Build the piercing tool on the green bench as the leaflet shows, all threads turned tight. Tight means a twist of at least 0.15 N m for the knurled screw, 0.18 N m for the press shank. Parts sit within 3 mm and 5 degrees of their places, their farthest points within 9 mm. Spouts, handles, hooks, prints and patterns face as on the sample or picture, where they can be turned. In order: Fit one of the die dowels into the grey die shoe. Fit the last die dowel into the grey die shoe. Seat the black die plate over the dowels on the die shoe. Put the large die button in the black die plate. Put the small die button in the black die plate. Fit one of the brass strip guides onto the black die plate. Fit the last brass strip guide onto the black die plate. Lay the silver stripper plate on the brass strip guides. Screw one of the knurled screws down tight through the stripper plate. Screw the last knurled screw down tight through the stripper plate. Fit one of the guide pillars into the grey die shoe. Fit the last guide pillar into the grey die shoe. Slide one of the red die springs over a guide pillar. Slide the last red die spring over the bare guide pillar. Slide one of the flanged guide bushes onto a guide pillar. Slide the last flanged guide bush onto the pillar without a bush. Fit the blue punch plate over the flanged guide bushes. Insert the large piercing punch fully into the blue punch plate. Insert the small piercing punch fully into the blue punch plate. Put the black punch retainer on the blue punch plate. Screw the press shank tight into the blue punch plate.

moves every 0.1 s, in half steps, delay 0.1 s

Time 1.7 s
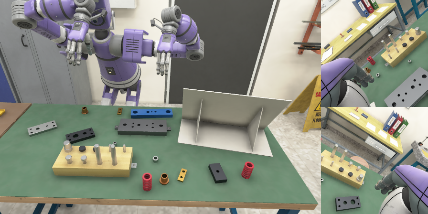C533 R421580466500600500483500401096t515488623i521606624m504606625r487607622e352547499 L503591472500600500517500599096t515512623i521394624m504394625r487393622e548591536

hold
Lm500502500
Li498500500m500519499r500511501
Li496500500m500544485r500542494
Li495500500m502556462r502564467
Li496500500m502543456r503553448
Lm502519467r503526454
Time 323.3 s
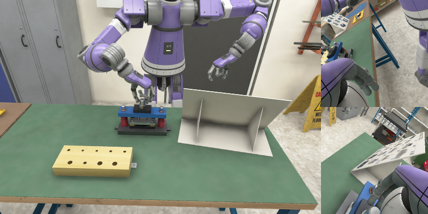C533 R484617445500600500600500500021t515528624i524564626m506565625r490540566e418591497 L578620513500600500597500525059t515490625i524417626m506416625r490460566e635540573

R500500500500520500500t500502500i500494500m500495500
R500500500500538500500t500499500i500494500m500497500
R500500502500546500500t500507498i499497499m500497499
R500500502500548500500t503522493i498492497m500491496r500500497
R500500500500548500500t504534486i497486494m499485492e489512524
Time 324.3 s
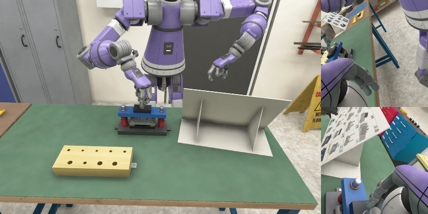C533 R484617445500600500573500431013t511532624i524556625m507563626r490541561e414596506 L579620513500600500597500525059t515490625i524417626m506416625r490460566e635539573

R500500498500548500500t511535483i497487494
R500498498500548500500t512535484r500501497
R500498498500538500500
R500498498500524500500
R498498498500518500500t515535484r500501499
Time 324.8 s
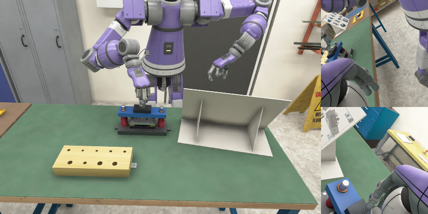C533 R485617445500600500545500411012t508533623i524555624m503563626r490541557e417600506 L579620513500600500597500525059t515490625i524417626m506416625r490460566e635540573

R498498498500518502500
R500500500500496500500
hold
Rt517535483i497487494r499501499
hold
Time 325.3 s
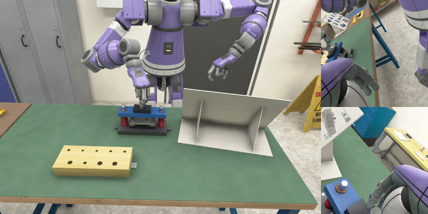C533 R485617445501600500544500410011t510533623i524556624m503563626r490543556e418600506 L578620513500600500597500525059t515490625i524417626m506416625r490460566e635540573

hold
R496500499t512526490i497490496m502485493
R494502497500500502500t503508498i499497499m501495498
R494502497t500499500i500501500m499500500
R494498497t500499500m499501500
R494484497t500498500i500501500m499502500
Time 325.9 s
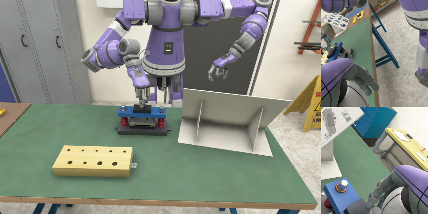C533 R484617445500600500545500411015t510531624i525557625m503564626r489543555e417599506 L579620513500600500597500525059t515490625i524417626m506416625r490460566e635540573

R495470497t500498500i499502500m500502500
R498474498t501494500i499507499m500505499r501499502
Rt503491500i499513499m502509499r501499505
R500500502t504493500i499512500m503506499
Rr500499505
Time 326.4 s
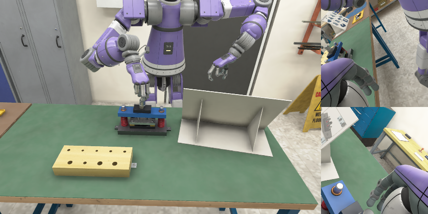C533 R484612445500600500544500410031t512524624i524568624m503572625r490542559e417598504 L578620513500600500597500525059t515490625i524417626m506416625r490460566e635540573

R496498501t502498500i500503501m502501500r500499505
R483492506t501493501i500507501m501506501r500499505
R466486515500498500500t501487501i500512501m501512501r500499504
R448482521t501484500i500515500m500515500
R437480525500498500500i500511500
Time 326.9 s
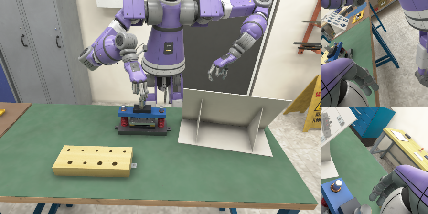C533 R479610447500600500545500411052t514513625i524581626m506581626r490541566e411595508 L579620513500600500597500525059t515490625i524417626m506416625r490460566e635540573

R423482531500498500500
R416482534502496500500m500502500
R416484534502496500500e440452581
R420488533500496500500e461474582
R427496530
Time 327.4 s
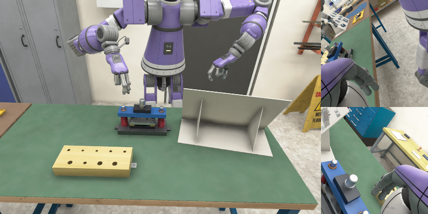C533 R456605456500600500548500412070t515504624i524589626m506589625r490540566e395583528 L578620513500600500597500525059t515490625i524417626m506416625r490460566e635540573

R441504524500498500500
R456510516
R469518510502498502500
R485514506
hold
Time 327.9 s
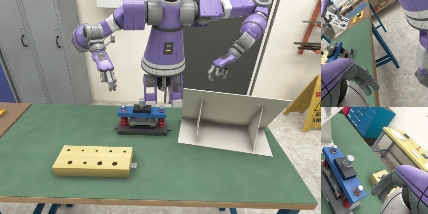C533 R445608460500600500549500413070t515504624i524589626m506589625r490540566e396587539 L578620513500600500597500525059t515490625i524417626m506416625r490460566e635539573

hold
hold
hold
hold
hold
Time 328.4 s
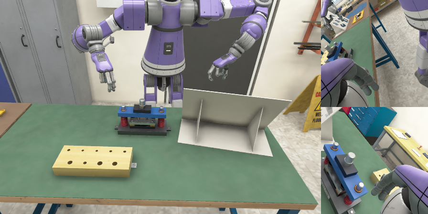C533 R445608460500600500549500413070t515504624i524589626m506589625r490540566e396587539 L578620513500600500597500525059t515490625i524417626m506416625r490460566e635539573

hold
hold
hold
hold
hold
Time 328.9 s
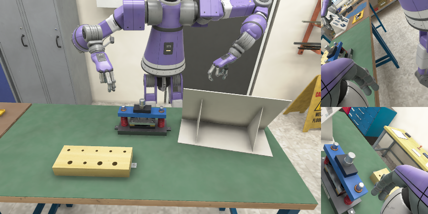C533 R445608460500600500549500413070t515504624i524589626m506589625r490540566e396587539 L578620513500600500597500525059t515490625i524417626m506416625r490460566e635539573

done
